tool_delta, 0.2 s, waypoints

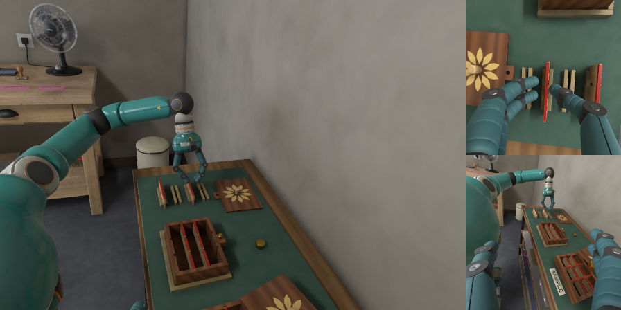R -139 359 191, 5 29 96, 96 -28 4, 126, tips 0 -75 146, 12 74 147, -12 74 147. L -72 542 778, 20 94 -27, -94 10 -34, 15, tips 0 17 146, 12 -15 147, -12 -15 147. Base. Camera 1481, 5 50 87, 99 -11 0

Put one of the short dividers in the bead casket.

L495502508500500500499t500500500i500499500m500500500 B500500500
